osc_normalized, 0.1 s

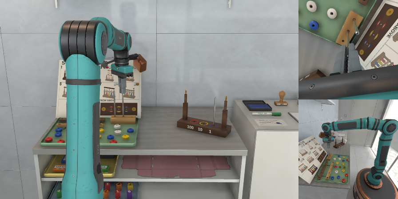R 710 116 163, 0 -1 -100, 57 82 -1, 5. Camera -659 -412 599, 91 27 -31, 28 -96 0

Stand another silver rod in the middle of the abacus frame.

[0.000, 0.000, 0.052, 0.000, 0.000, 0.000, 1.00]
